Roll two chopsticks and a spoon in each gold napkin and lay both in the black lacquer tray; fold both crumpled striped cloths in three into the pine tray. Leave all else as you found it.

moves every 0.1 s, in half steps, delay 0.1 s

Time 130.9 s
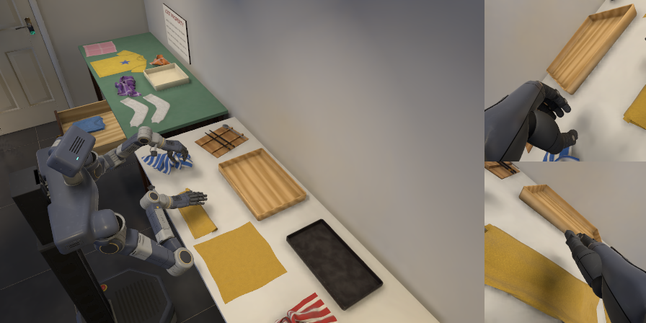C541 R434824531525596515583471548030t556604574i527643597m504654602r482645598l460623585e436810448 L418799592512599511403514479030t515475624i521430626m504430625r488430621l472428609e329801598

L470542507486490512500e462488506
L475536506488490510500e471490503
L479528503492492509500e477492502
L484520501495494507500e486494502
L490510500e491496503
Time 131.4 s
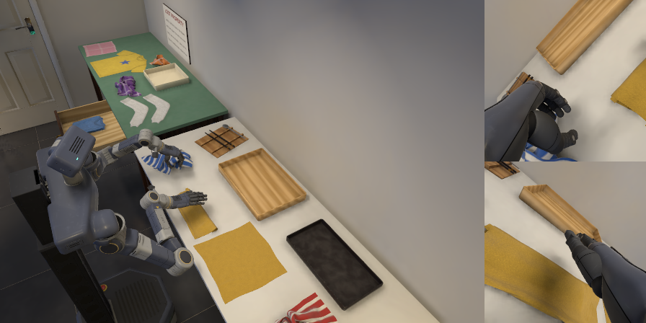C541 R434824531525596515583471548030t556604574i527643597m504654602r482645598l460623585e436810448 L410810594501600501405501470030t515475624i521430626m504430625r488430621l472428609e319798599

Le498498502
L498498498500500500500
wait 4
L501498496
hold
hold
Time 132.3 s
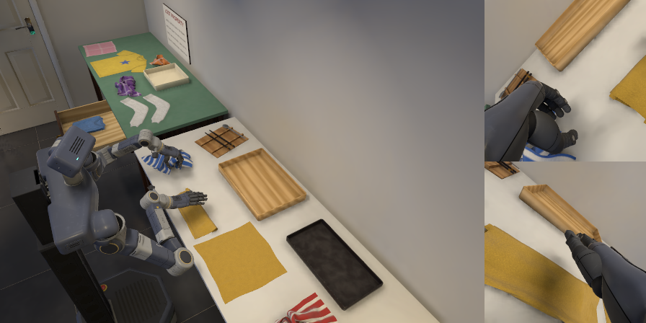C541 R434824531525596514583471548030t556604574i527643597m504654602r482645598l460623585e436811448 L410810594500600500405500469030t515475624i521430626m504430625r488430621l472428609e318798600

hold
R498504500
R498508500500500498500
R496516499503500496500
R496524499505500495500
R494530499505500493500
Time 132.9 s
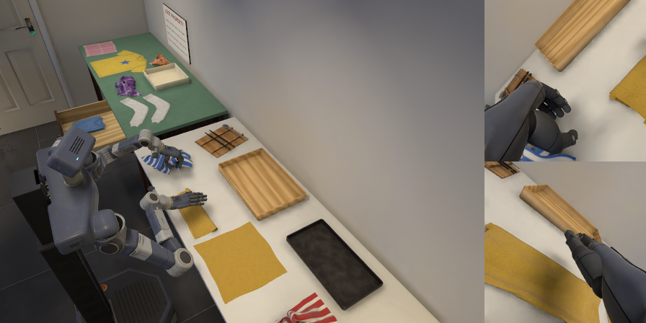C541 R433826532526595515582470548030t556604574i527643597m504654602r482645598l460623585e435811447 L410810594500600500405500469030t515475624i521430626m504430625r488430621l472428609e318798600

R494532499506500491500
R494536499506500491500e492506486
R494538501506500491500e494506489
R494536501506500491500e493506493
R494534501506500491500
